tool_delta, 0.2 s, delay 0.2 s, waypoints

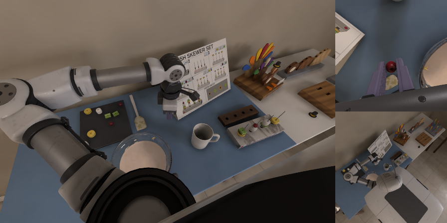R 8 458 342, -2 100 0, -4 0 -100, 19. Base. Head -22 52. Camera 605, 0 79 61, 100 0 0

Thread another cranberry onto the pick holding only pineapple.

R562507490500501489498 B499500500
